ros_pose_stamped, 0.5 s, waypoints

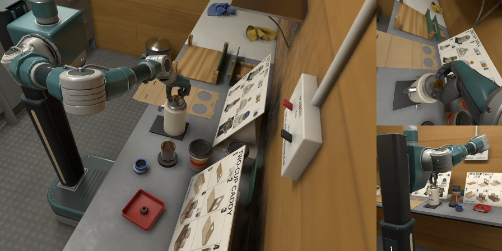R 486 78 192, 0 -1 -100, 56 83 -1, 36, tips 15 21 124, 24 72 125, 7 72 125, -10 40 66, -21 39 60. Base. Camera 689 -745 912, -12 68 -72, 96 25 8
pose: {position: {x: 0.4861, y: 0.0782, z: 0.1921}, orientation: {x: -0.293, y: -0.956, z: 0.005, w: 0.001}}
gripper: {position: 0.0361}
thumb: {thumb_x: 0.0150, thumb_y: 0.0211, thumb_z: 0.1245}
index: {index_x: 0.0242, index_y: 0.0724, index_z: 0.1249}
middle: {middle_x: 0.0067, middle_y: 0.0721, middle_z: 0.1251}
ring: {ring_x: -0.0099, ring_y: 0.0399, ring_z: 0.0663}
little: {little_x: -0.0211, little_y: 0.0387, little_z: 0.0598}
base: {forward: 0.0000, left: 0.0000, turn_left: 0.000}

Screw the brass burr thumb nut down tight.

pose: {position: {x: 0.4873, y: 0.0782, z: 0.1919}, orientation: {x: -0.301, y: -0.954, z: 0.004, w: 0.003}}
gripper: {position: 0.0234}
thumb: {thumb_x: 0.0151, thumb_y: 0.0285, thumb_z: 0.1245}
index: {index_x: 0.0242, index_y: 0.0665, index_z: 0.1249}
middle: {middle_x: 0.0067, middle_y: 0.0646, middle_z: 0.1251}
ring: {ring_x: -0.0099, ring_y: 0.0398, ring_z: 0.0661}
little: {little_x: -0.0208, little_y: 0.0386, little_z: 0.0599}
base: {forward: -0.0001, left: 0.0000, turn_left: 0.000}
